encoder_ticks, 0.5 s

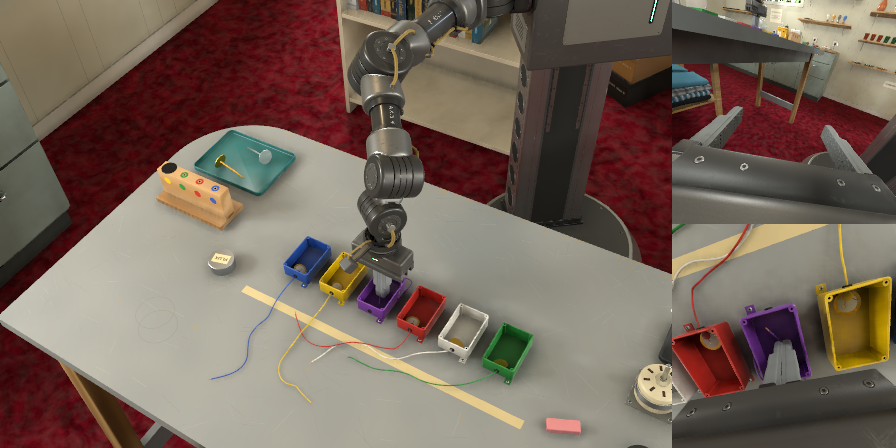R joints 100 47 -125 59 -67 17 -36, 592 -556 867, 6 -4 -100, -63 -77 -1, 0. L joints 52 38 -98 69 -9 60 -143, 474 137 744, -14 -98 -13, -99 14 -3, 110. Torso joints 697. Camera 1514 -609 2062, -68 -2 -73, 7 99 -8
3189,2583,626,2724,1290,2238,1640,0,2637,2484,932,2837,1951,2728,422,110,697

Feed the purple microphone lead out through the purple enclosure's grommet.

3177,2564,631,2676,1272,2268,1668,0,2636,2484,932,2836,1951,2728,422,110,697
